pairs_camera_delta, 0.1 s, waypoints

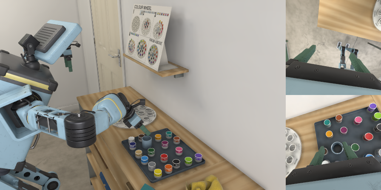R 9 166 1215, 57 64 51, 39 34 -86, 58. L -477 -177 1638, 4 92 39, 44 33 -83, 110. Base. Camera 717, -4 -92 -39

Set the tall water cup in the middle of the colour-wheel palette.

R: position x=+10 y=+17 z=+0 rotation rx=+0.5 ry=+1.5 rz=+0.2 | L: position x=+0 y=+0 z=+0 | base forward=+0 left=+0 turn_left=+0.0
